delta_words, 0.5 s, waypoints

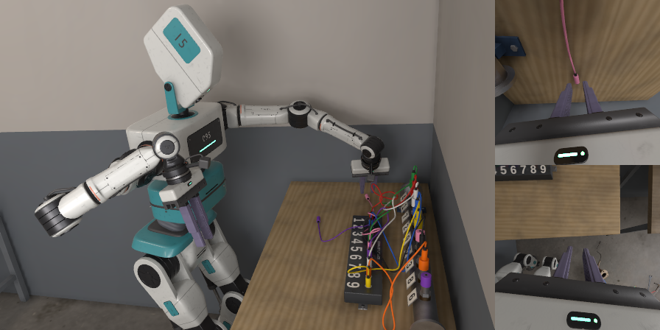R -180 610 1003, 22 97 -11, -44 0 -90, 27. L 372 815 1582, 4 87 50, -100 0 8, 27. Base. Camera 1659, -4 39 92, 99 11 0

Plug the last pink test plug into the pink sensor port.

R right 0 L left 1 down 27 near 1 cw 1 B500500500
